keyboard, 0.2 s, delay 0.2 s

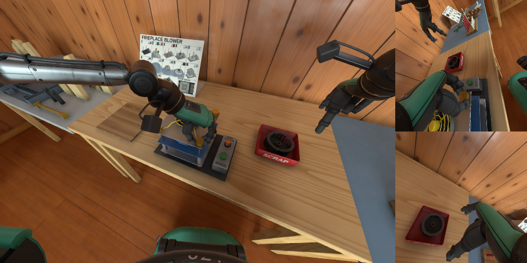R 348 253 271, 0 100 0, 63 0 78, 96, tips 15 -12 123, 23 106 124, 6 106 126, -10 40 66, -22 39 60. L 3 316 242, 0 100 2, -100 0 -10, 18, tips 17 -30 124, 24 -64 126, 6 -61 125, -10 -42 56, -22 -41 51. Base. Head 4 41. Camera 481, -1 75 66, 100 1 0

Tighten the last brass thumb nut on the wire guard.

L> d1 e24 x15 ring -1 -2 -1
